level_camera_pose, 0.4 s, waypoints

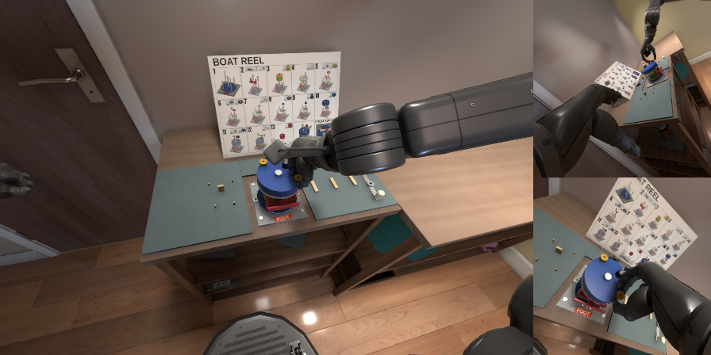R 85 328 287, -2 100 4, -16 -5 99, 26, tips 15 27 124, 24 67 126, 7 68 125, -10 40 65, -21 39 59. L -405 273 146, 40 86 31, -68 50 -53, 96, tips 15 12 123, 21 -106 124, 4 -106 125, -13 -107 122, -28 -104 102. Base. Head -13 40. Camera 460, 3 76 65, 100 -4 0
R521582322498600504484495599026t500500500i500500500m500500500r500500500l500500500 L399568286540586531432550447096t500500500i500500500m500500500r500500500l500500500 B500500500 E500500

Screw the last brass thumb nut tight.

R522582322497600505421495561026m500501500 L399568286539587531432550447096 E499500
